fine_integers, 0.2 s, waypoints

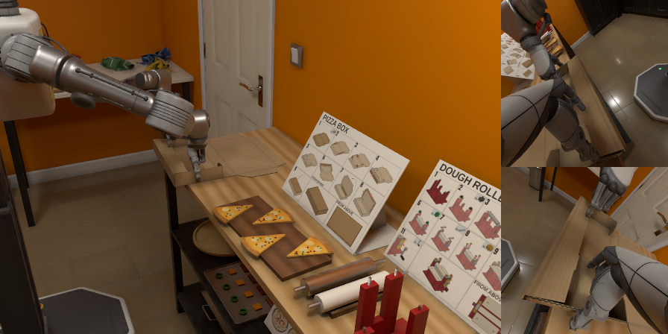R 554 -102 23, -3 -17 -99, 26 95 -17, 71, tips 9 -6 133, 16 115 133, 6 47 80, -11 43 71. L 513 122 71, 0 16 -99, -4 99 16, 58, tips 9 8 133, 16 -85 135, 7 -47 80, -11 -43 71. Base. Camera 83 -1601 810, 38 81 -44, 91 -42 0
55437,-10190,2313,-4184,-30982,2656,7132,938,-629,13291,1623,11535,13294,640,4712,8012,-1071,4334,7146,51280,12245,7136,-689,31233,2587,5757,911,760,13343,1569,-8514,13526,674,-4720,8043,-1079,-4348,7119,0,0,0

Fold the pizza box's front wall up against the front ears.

55054,-10863,636,-4139,-30652,3893,5653,912,-583,13295,1924,10747,13489,714,4684,8039,-1073,4333,7140,51346,12043,6668,-546,31201,3048,4191,961,-1140,13543,1719,-7232,13376,674,-4720,7842,-1078,-4347,6974,-7,0,-2
